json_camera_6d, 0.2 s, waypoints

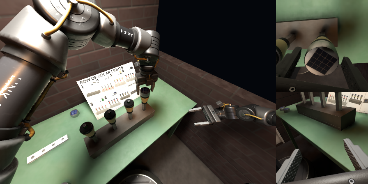R 342 155 613, -96 19 19, -2 -75 66, 80. L 41 -7 578, -1 71 71, 94 -23 24, 76. Base. Camera 660, 0 -70 -71
{"right": {"position": [0.342, 0.155, 0.613], "rotation": [-0.268, -0.636, -0.723, -0.019, -0.747, 0.664], "gripper": 0.080}, "left": {"position": [0.041, -0.007, 0.578], "rotation": [-0.337, -0.667, 0.665, 0.942, -0.234, 0.243], "gripper": 0.076}, "base": [0.000, 0.000, 0.000]}

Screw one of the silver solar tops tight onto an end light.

{"right": {"position": [0.306, 0.135, 0.614], "rotation": [-0.232, -0.646, -0.727, -0.043, -0.740, 0.671], "gripper": 0.080}, "left": {"position": [0.041, -0.018, 0.567], "rotation": [-0.349, -0.661, 0.664, 0.937, -0.249, 0.245], "gripper": 0.076}, "base": [0.000, 0.000, 0.000]}
